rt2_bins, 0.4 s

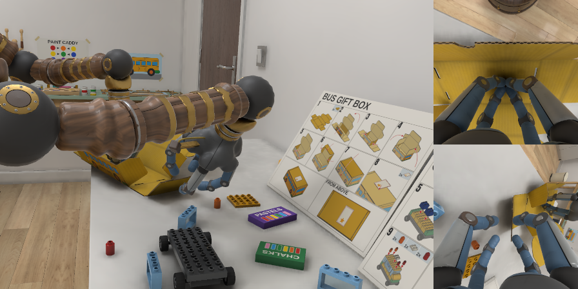R 649 -315 68, -8 66 -74, 63 61 47, 50, tips 0 -34 179, 35 0 179, 0 35 179, -35 0 179. L 601 14 21, 3 0 -100, -79 61 -2, 6, tips 0 12 179, 13 0 179, 0 -13 179, -13 0 179. Base. Camera 191 -1131 371, 53 82 -23, 84 -53 6

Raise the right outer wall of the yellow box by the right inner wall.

0 123 161 114 128 128 128 194 128 130 128 125 128 128 128 125 128 131 128 128 128 128 128 128 128 128 238 128 128 128 128 128 129 128 128 128 128 128 128 128 128 128
